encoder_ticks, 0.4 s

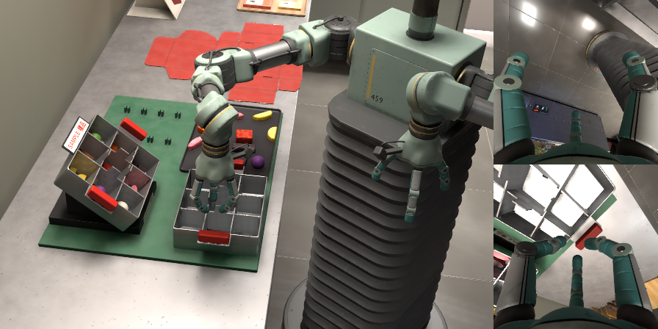R joints 86 25 -76 75 -141 125 141, 591 -152 159, 1 0 -100, 71 70 0, 31, tips 0 -25 146, 18 14 145, -18 14 145. L joints 116 49 -90 112 -111 127 -69, 419 236 310, 0 0 -100, 0 -100 0, 142, tips 0 82 147, 71 -41 147, -71 -41 147. Torso joints 402. Base. Camera 1588 746 1259, -63 -51 -59, -65 76 4
3025,2330,1183,2907,441,3472,3650,31,0,-25,146,18,14,145,-18,14,145,3366,2600,1029,3325,780,3490,1267,142,0,82,147,71,-41,147,-71,-41,147,402,0,0,2048

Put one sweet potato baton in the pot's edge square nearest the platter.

3023,2577,1149,3227,534,3433,3351,38,0,-27,146,23,14,146,-23,14,147,3365,2600,1029,3325,780,3490,1267,142,0,82,147,71,-41,147,-71,-41,147,402,0,0,2048
